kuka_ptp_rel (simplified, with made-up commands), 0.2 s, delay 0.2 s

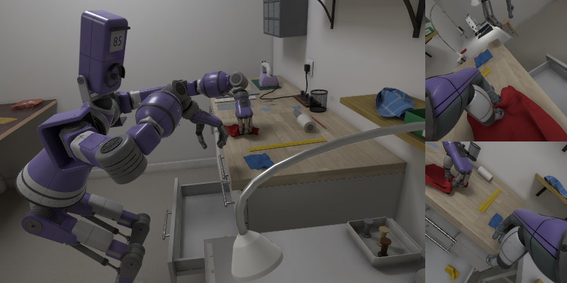R joints 134 56 -75 124 72 -86 60, 513 -158 954, 3 0 -100, 99 12 3, 35, tips 15 22 124, 21 72 125, 4 72 126, -13 72 121. L joints 128 22 -80 48 116 -80 -61, 655 80 889, 0 0 -100, -6 100 0, 0, tips 15 -31 123, 22 -46 124, 4 -47 123, -12 -48 122. Torso joints 262. Base. Camera 485 -1078 1368, 3 91 -40, 99 -7 -8

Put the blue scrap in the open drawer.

R: PTP_REL {A1 -0.67, A2 -5.21, A3 -0.78, A4 -11.63, A5 -1.07, A6 2.32, A7 -5.64}
R: GRIP(34.9)
L: PTP_REL {A1 2.13, A2 2.07, A3 0.73, A4 1.63, A5 0.65, A6 -2.47, A7 1.25}
L: GRIP(0.0)
L: SET_thumb({thumb_x 0.2, thumb_y -2.1, thumb_z -1.0})
L: SET_middle({middle_x -0.3, middle_y 1.5, middle_z -0.1})
SET_torso({t1 1.8})
